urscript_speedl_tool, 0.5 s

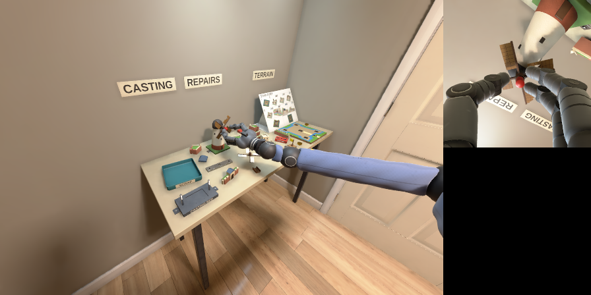R 40 350 748, -60 1 80, -70 48 -53, 25, tips 0 -24 177, 15 23 178, -15 23 178. Base. Head -1 31. Camera 510, 0 53 85, 100 0 0

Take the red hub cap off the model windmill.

speedl(in_tool([-0.002, -0.001, 0.019, 0.00, 0.00, 0.00]), a=5)
rq_move(238)
set_thumb([0.000, 0.015, 0.000])
set_index([0.000, -0.015, 0.000])
set_middle([0.000, -0.001, -0.001])
set_base([0.000, 0.000, 0.000])
set_head([0.00, 0.00])
